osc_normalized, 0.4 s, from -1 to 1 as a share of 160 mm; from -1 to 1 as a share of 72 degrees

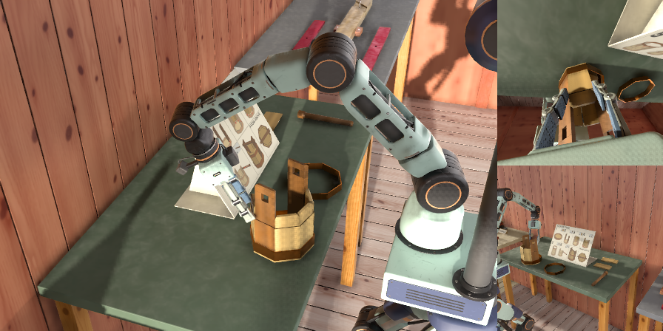R 460 46 947, -38 -22 -90, 48 -88 1, 57. Base. Camera 9 1098 1856, 32 -76 -57, -93 -37 -3

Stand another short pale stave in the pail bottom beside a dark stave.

[0.001, 0.000, -0.081, 0.002, -0.002, 0.000, 0.32, 0.000, 0.000, 0.000]
